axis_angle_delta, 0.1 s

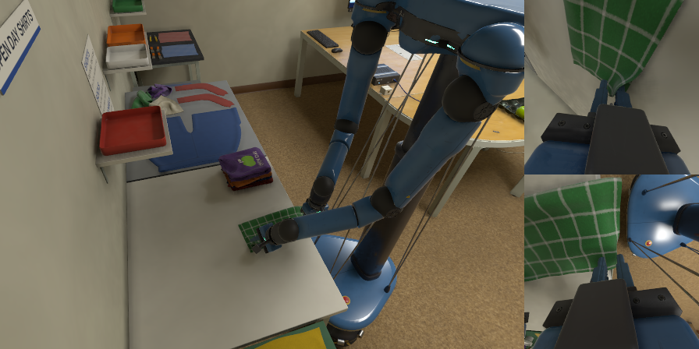R 301 -2 23, 10 -5 -99, -99 -11 -9, 20. L 539 28 28, 36 -46 -81, -14 83 -54, 18. Base. Camera 752 678 1023, -24 -69 -68, -95 31 3

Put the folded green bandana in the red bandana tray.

right position: 0.0 0.0 0.2
left position: -0.1 0.3 0.1
base: 0.0 0.0 0.0
